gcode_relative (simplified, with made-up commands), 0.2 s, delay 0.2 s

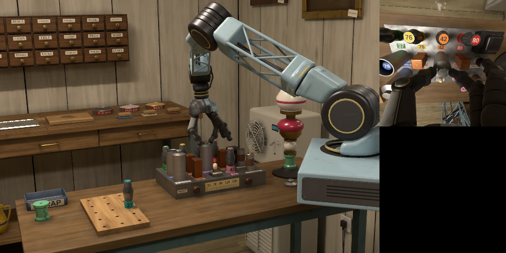R 641 -525 189, -6 -3 -100, -75 -66 6, 27, tips 0 -27 175, 30 99 175, 0 24 177, -30 96 175. Base. Camera 44 1346 669, 33 -92 -21, -94 -33 -3

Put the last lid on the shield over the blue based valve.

G91 G1 X-18.8 Y10.6 Z19.2 A0.0 B0.0 C0.0 S48.5
M100 (thumb) 0.0 -3.1 0.0
M100 (index) 0.0 8.6 -6.6
M100 (middle) 0.0 4.3 0.0
M100 (ring) 0.0 7.2 -5.0
